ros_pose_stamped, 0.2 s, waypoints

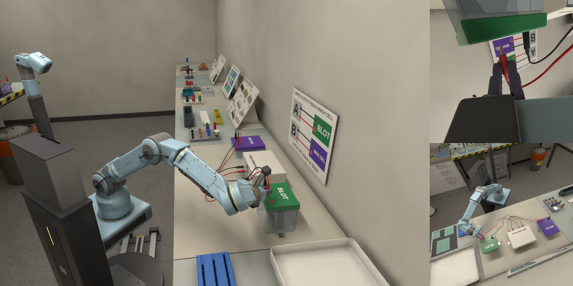R 224 -680 175, 92 -17 -35, 18 98 0, 11. Base. Camera -526 -983 749, 74 51 -44, 56 -83 -2
pose: {position: {x: 0.2239, y: -0.6805, z: 0.1754}, orientation: {x: 0.076, y: 0.817, z: -0.051, w: 0.569}}
gripper: {position: 0.0106}
base: {forward: 0.0000, left: 0.0000, turn_left: 0.000}

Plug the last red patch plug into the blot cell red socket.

pose: {position: {x: 0.2226, y: -0.6959, z: 0.1709}, orientation: {x: 0.076, y: 0.813, z: -0.051, w: 0.575}}
gripper: {position: 0.0000}
base: {forward: -0.0001, left: 0.0000, turn_left: 0.000}
